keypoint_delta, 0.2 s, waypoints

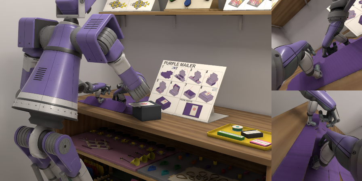R -92 524 2143, 6 100 8, -61 -3 80, 25, tips 16 19 107, 16 75 108, 7 44 74, -10 40 66. L -171 476 2180, 39 82 42, -55 58 -60, 25, tips 16 -20 106, 16 -75 107, 6 -43 74, -10 -40 66. Base. Camera 524, 0 19 98, 100 0 0

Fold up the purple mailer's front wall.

R500512498504500492497501501t501497502i499503502m500500500r499500500 L494499496503498503498503498t500501501i500505500m500500500r500500500 B500500500
